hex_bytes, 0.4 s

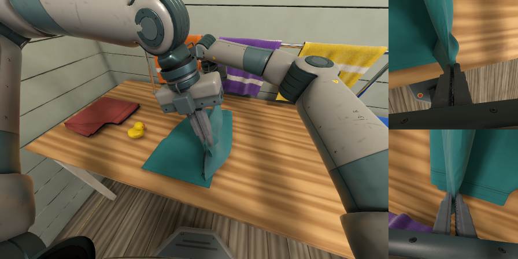R 124 373 604, 31 94 17, -93 27 24, 8. L 37 270 226, 33 94 -9, 91 -34 -23, 4. Base. Head 5 45. Camera 491, 0 71 70, 100 0 0

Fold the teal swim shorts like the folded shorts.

8087D88097F8800802F007FE82B80C808801800F2B80F85A805800800
